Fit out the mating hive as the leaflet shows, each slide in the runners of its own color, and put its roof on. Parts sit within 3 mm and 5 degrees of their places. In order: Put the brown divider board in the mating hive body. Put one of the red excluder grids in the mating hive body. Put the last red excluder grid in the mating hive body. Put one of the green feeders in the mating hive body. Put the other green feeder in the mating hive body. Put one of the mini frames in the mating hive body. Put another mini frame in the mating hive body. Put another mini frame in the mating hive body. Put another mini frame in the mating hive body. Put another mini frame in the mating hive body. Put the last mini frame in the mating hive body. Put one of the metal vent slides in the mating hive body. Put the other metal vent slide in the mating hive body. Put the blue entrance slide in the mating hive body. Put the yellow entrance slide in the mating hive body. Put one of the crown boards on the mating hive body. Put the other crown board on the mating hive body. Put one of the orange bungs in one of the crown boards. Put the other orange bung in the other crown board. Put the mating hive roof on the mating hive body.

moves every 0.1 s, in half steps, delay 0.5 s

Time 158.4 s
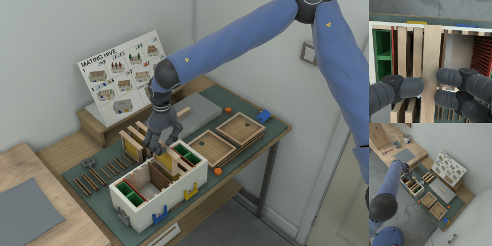C542 R477733480501600499427500431013t500481659i515516661m485516660e580599483

R506558498498500498500
R506550498498500498500
R504538498
R504524500
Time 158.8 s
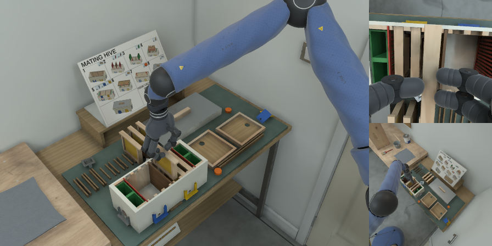C542 R476741478505600500428504431013t500481658i515516661m485516661e573603483

R504514500500500500500
R502508498
R502508498
R502506500
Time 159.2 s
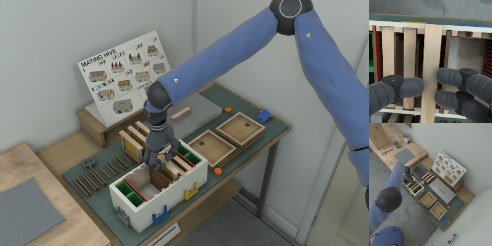C542 R477754478507600499428504431013t500481658i515516661m485516661e569610485

R502504500
R502502500
R500500502
R498498504
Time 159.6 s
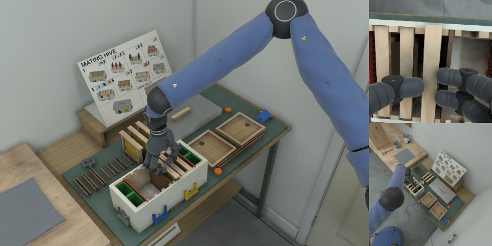C542 R476758478507600499428504431013t500481658i515516661m485516661e568612486

R498498504502500502500
R500500502
R500502502504500504500
R502502500504500504500
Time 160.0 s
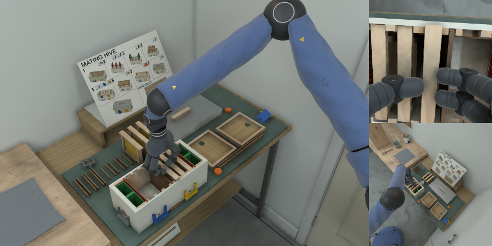C542 R476759478507600499428504431013t500481658i515516661m485516661e567613487

R504502498502500504500
R504500498
R506500498
hold
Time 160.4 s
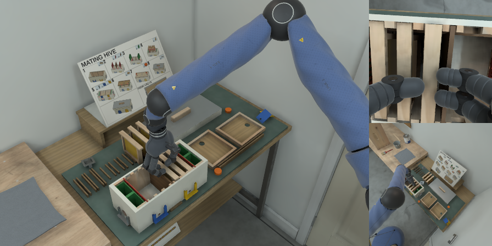C542 R476760479506600500427504431013t500481658i515516661m485516661e567613487

hold
hold
Rt500502499i500498499m500498500
Rt500500501i500499500m500499500
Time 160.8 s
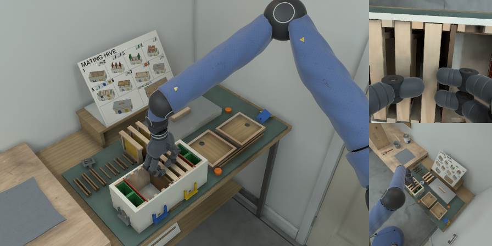C542 R476761479504600501427504431013t500481658i515516661m485516661e568613487

Rt500498500i500502500m500502500
Rt500497500i500504500m500504500
Rt500496499i500505500m500505500
Ri500507500m500507500
Rt500498500i500507500m500507501
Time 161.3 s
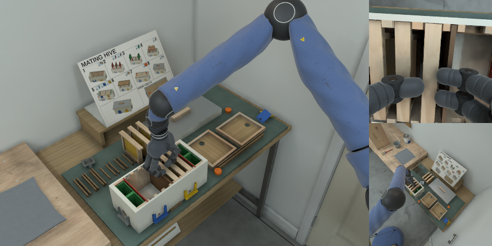C542 R476761479504600501427504431013t500481659i515516661m485516661e568613487

Rm500506501
Ri500505501m500505501
R502498498
R502494498
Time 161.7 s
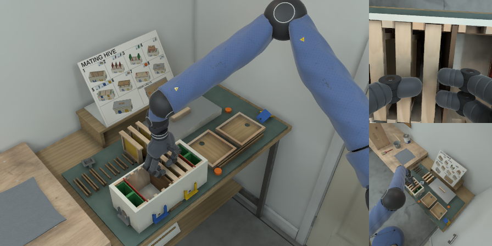C542 R476761479504600501427504431019t500477658i515519660m485519660e568613487

R502486498i500501500
R502472500i500499500m500500501
R498456506i500497500m500498500e499484486
R489456519m500497500
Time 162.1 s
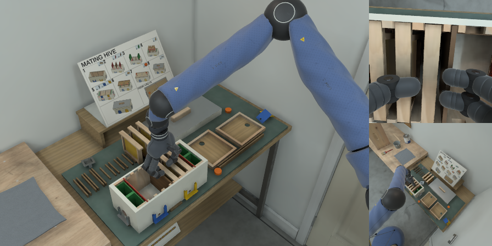C542 R476761479504600501427504431025t500476658i515524660m485523660e568613487

R474466536i500498500
R459484555500500502500
R448498567
R443504576498500502500e450538495
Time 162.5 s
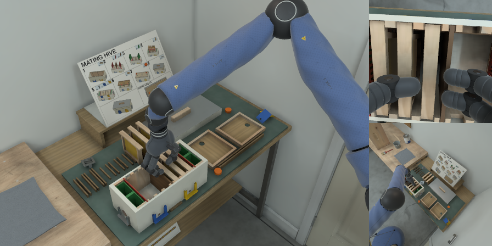C542 R475756479504600501427504431026t500476658i515524660m485524661e569610486

R441506576e445542493
R443508576500500504500e443548494
R443510576e441556492
R443512576500500504500e439562492
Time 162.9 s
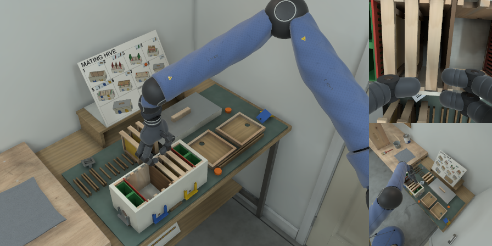C542 R467753490504600501427503431024t500476658i515522660m485522660e565612484

R441516576500500504500e435568490
R443518574500500504500e435570486
R450520567500500504500e437576488
R465514546e456568495
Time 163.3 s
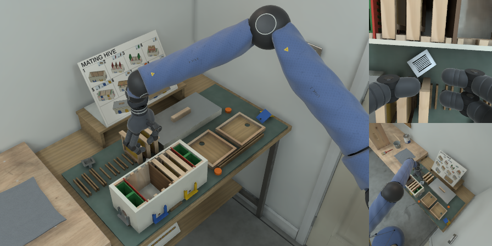C542 R452756509503600499427502431024t500476658i515522660m485522660e554620482

R485506521
hold
hold
hold
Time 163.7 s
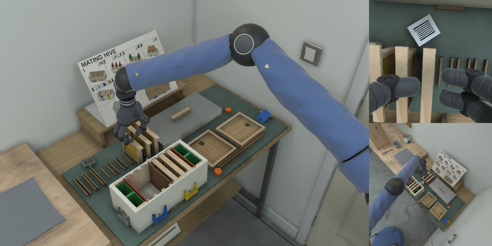C542 R440760523502600498427500431024t500476658i515522660m485522660e541632479

hold
hold
R500498498
hold
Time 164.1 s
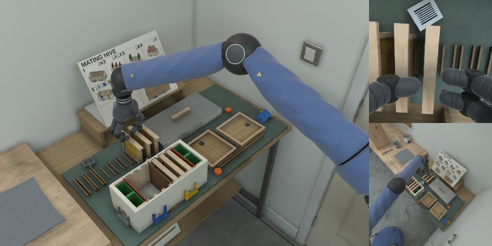C542 R438761526501600499427500431024t500476658i515522660m485522660e540636479

hold
hold
R506504500
R508512501
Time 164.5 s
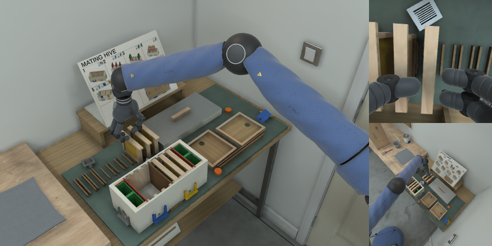C542 R438761525501600499427500431024t500476658i515522660m485522660e539636479

R510518501
R510518499
R508518499500500502500
R504516500
R504510500
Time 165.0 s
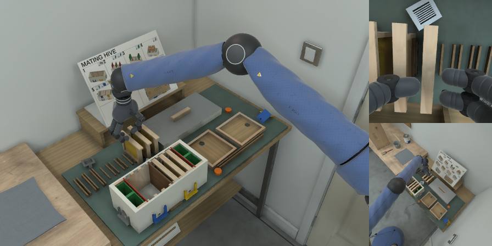C542 R438763526501600499427500431024t500476658i515522660m485522660e539637479

R504506498
hold
Rt500500501
hold
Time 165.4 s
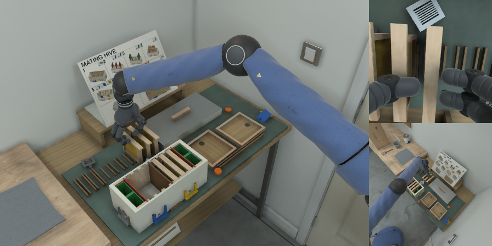C542 R439767526500600499427499431024t500476658i515522660m485522660e540639481

hold
Rt500503501i500495500m500495500
hold
Rt500503501i500495500m500495500
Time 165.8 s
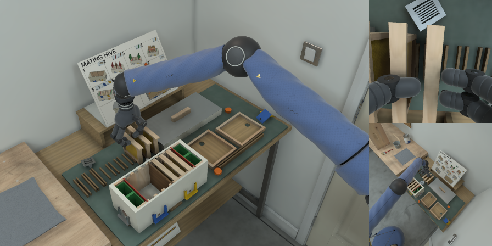C542 R439768526500600499427500431023t500477657i515522660m485522660e540640481

Rt500502501i500495500m500495500
Ri500495500m500495500
Rt500498500i500499499m500499499
Rt500500499i500499498m500498498
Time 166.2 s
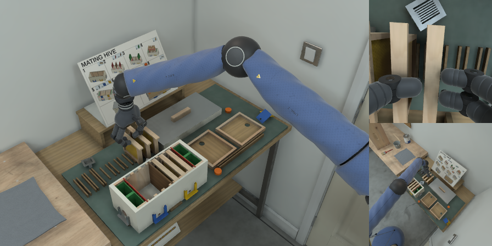C542 R439768526500600499427500431017t500480657i515519660m485519660e540640481

Rt500503498i500498498m500498498
hold
Rt500504499i500496499m500496499
hold
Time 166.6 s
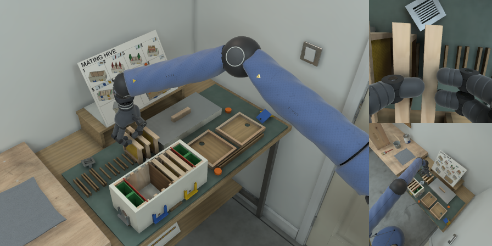C542 R439768526500600499427500431013t500480658i515516660m485516660e540640481

hold
R504498498
R504494498
R504482498
R504468498
R504446496t500505498m500496498
R504422496
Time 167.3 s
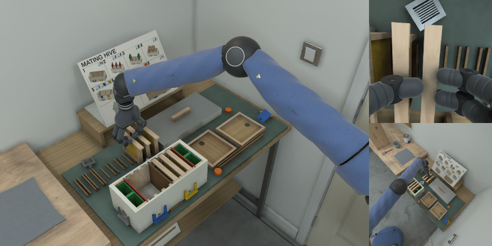C542 R439768526500600499427499431013t500481657i515516660m485516660e540640481

R505410492
R509410483
R516418467
R521426449
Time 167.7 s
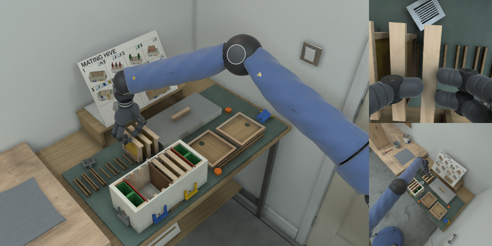C542 R439763526500600499427499431013t500480658i515516660m485516660e541636481

R528434432
R533440418e525448482
R536448408
R538458403
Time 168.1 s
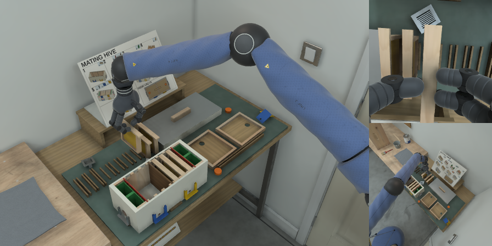C542 R440745522499600499427499431013t500481658i515516660m485516660e546625478

R538472401
R540486397
R540496395
R539500393e514490501
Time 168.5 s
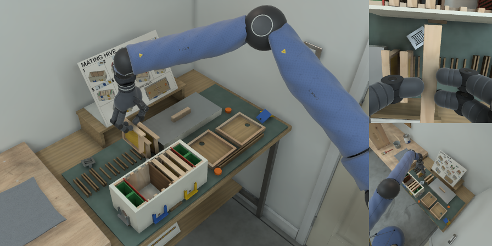C542 R446733506499600500427499431013t500481658i515516660m485516660e556611476

R538508399e506494502
R536520406
R528522432
R514512469
